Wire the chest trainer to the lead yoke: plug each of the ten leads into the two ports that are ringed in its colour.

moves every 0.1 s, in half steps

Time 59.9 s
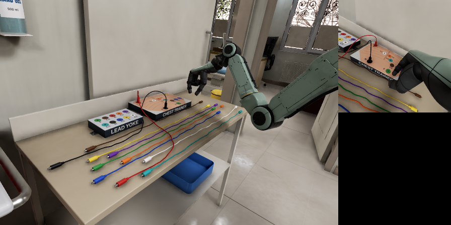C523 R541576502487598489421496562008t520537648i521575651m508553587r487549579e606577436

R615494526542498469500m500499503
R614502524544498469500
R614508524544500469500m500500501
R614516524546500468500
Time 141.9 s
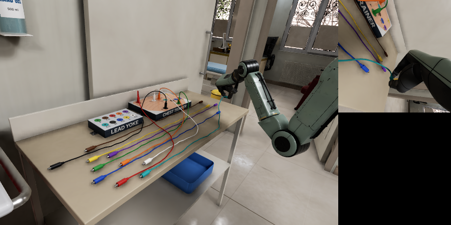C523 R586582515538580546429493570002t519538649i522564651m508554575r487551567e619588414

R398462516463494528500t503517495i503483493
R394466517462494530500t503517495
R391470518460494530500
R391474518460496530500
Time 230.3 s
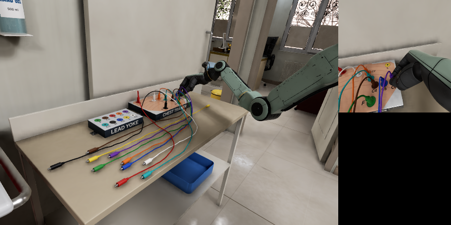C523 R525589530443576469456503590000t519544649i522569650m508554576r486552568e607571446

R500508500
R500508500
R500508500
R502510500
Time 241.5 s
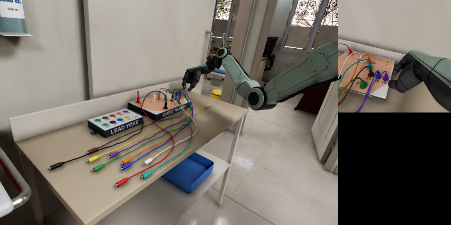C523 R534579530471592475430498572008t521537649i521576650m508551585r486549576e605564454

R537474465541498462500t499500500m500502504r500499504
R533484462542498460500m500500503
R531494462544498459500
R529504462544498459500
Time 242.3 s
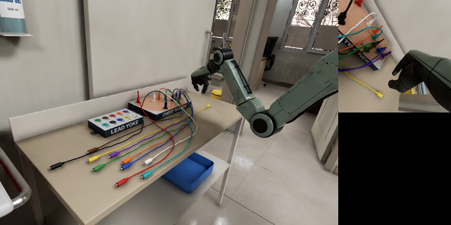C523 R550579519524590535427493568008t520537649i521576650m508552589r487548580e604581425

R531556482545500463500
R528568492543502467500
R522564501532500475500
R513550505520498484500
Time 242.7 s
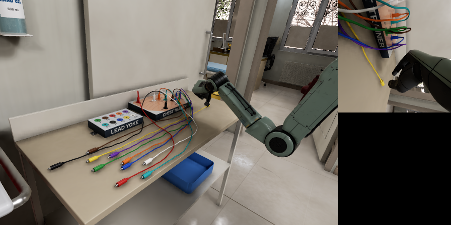C523 R557590517545566560425490566008t520537649i521576650m508552589r487548580e613588408

R509536506512500491500
R507526506508500494500
R503514503
hold
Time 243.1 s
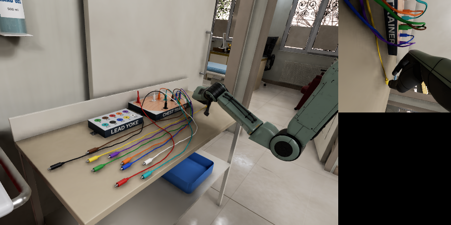C523 R560597518549557566424490565008t520537649i521576650m508552589r487548580e615589406

hold
R508512512t500499500i500501500
R513522524t500496500i499503500
R515524526
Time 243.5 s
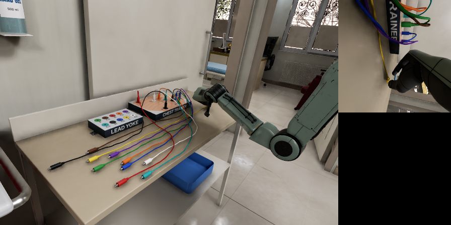C523 R561599521549557566425490565010t520536649i521577650m508552589r487548580e616589406

R512520521500498500500
R509516512i500501500
R507510506
R503508503
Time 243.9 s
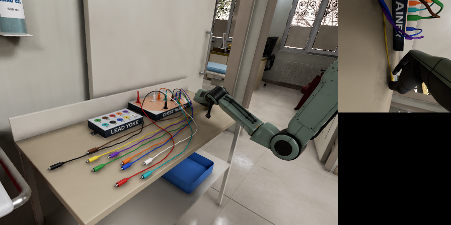C523 R563602524548557566424490564012t518534648i520579650m508552589r487548580e616589407

hold
hold
Rt504499500
Rt504502500i500498500
R504504499t503505500i500495500
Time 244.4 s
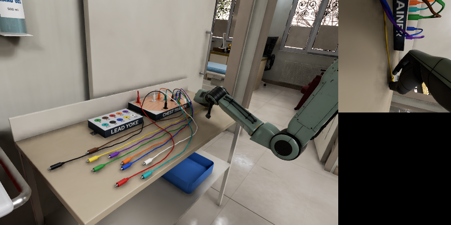C523 R563603524549557566424490564012t517534648i521578650m508552589r487548580e616589407

R507506497t503504500
R505504497t503504500i501494500
Rt503504501i501495500
Ri501495500
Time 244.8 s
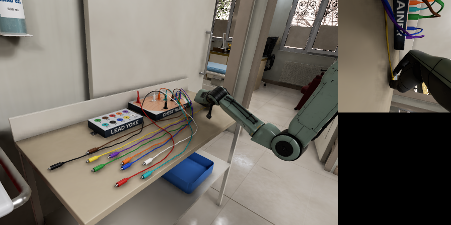C523 R564603524548557566424490564004t517539649i522571650m508552589r487548580e617590406

R500504500t503504500i501495500
Rt503507500i501494500
Ri501493500
Rt502504499i500496498
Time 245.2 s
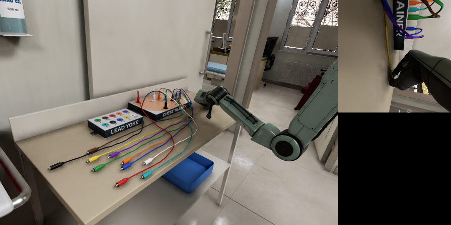C523 R564602524548557567424490564000t517541650i522568652m508552589r487548580e617590406

R502506500t503508497i501492496m500500498r500500498
R502504500t503512496i502487495m500500496r500500496
R503496503t504517494i503483493
R507486506i503482494m500500496r500500496
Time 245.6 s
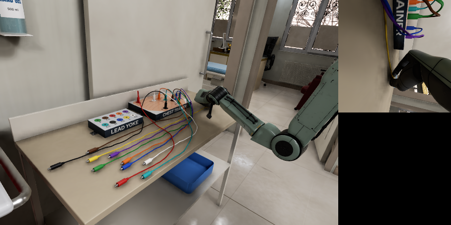C523 R564602524548557566424490564000t517542649i522567650m508552585r487548576e617590406

R511470513500500502500t503515496i503485495m500500496r500500497
R521460525495502503500t503510497i502490497m500500496r500500497
R541456553488504508500t502508498i501492497m500500496r500501497
R562458578482506514500m500500496r500501497
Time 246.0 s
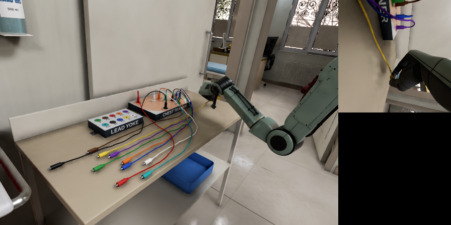C523 R571594533547563562426490566000t518541649i522567650m508552580r487549571e615588412

R571466586478508517500t502510497i501491497m500500496r500501497
R568472581472510522500t502511497i502489497m500501497r500501497
R550468561467512529500t502513496i502487496r500501498
R528460539463514535500t502514496i502485495m500501499r500502498
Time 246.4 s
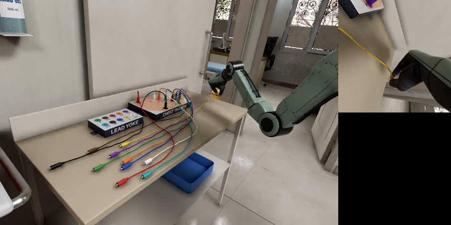C523 R583587547536583541433493574000t517542649i522567651m508553577r486551568e614581431

R487454520460516540500t503516495i503484494m500501499
R449452507460516542500t503518494i503483493
R418452500464516539500
R399456495471514536500
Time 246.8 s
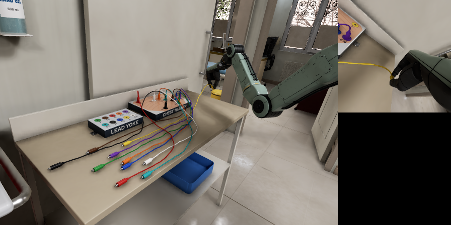C523 R569578548511599512444496583000t517542648i522566650m508554576r486552567e610569449

R389462493476512533500t504516495i503485494
R387466491476512532500t504518495i503483494
R387472491478514532500
R387480492480514534500
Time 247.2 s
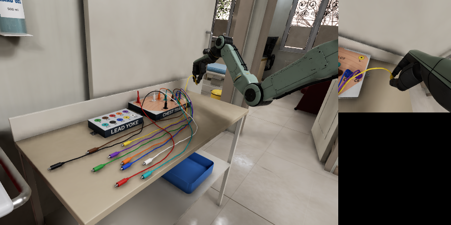C523 R543571545487599494454499589000t517542649i522567651m508554576r486552567e601560457

R385490492482512535500
R387500491482514535500
R391526491481514539500
R405550495483514539500
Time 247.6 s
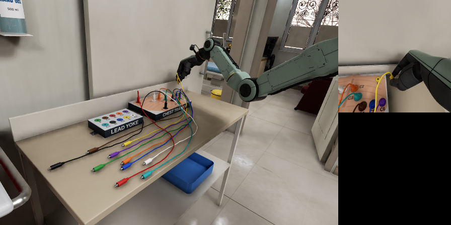C523 R517573543460590482463502593000t517542649i522567651m508554576r486552567e595555458

R437560498489512530500
R467554501494510519500
R485542503497506512500
R496532501500504508500
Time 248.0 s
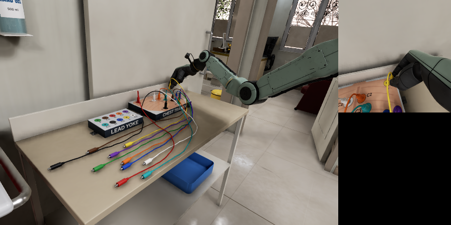C523 R509583543447583480468503595000t517542649i522567651m508554576r486552567e594558455

R500516500501502504500t503515495i502485494
R500506500t503509497i501490496
Rt503508497i501492497
hold
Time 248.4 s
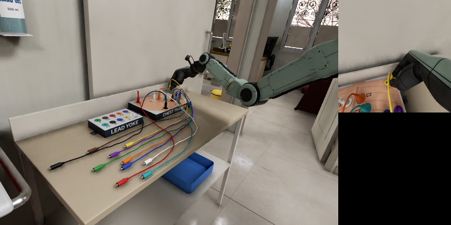C523 R509585543446582480468502595000t517541649i522567650m508554576r486552567e595559454

hold
Rt502509498
hold
R496500499
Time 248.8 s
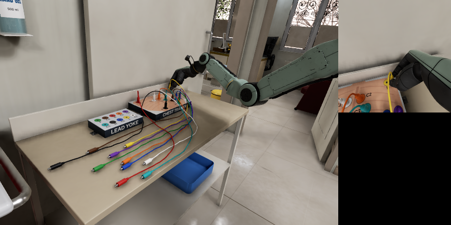C523 R509585543446582480468502595000t517541649i522567650m508554576r486552567e595559454

R484504496
R475506492
R475508492
R484508496
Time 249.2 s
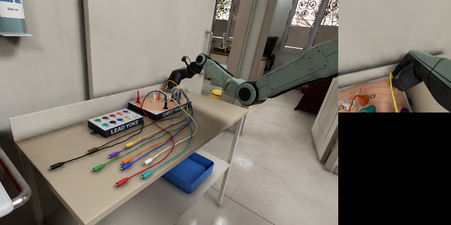C523 R505586542446582480468502595000t517541649i522567650m508554576r486552567e593558454

R492508498
R497508497
R498510498
R500510500
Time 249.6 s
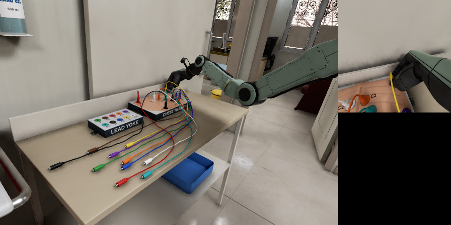C523 R504588541446582480468502595000t517541649i522567650m508554576r486552567e592559453

R500510500
R502510500
hold
R500508500t501511497i502490497
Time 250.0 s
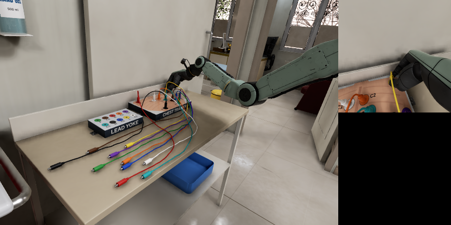C523 R504589541446582480468502595000t518541649i522567650m508554576r486552567e593559453

Rt501513496i502489496
Rt501515496i502487496
Rt502518494i503484494
R500508498t502520493i503482493
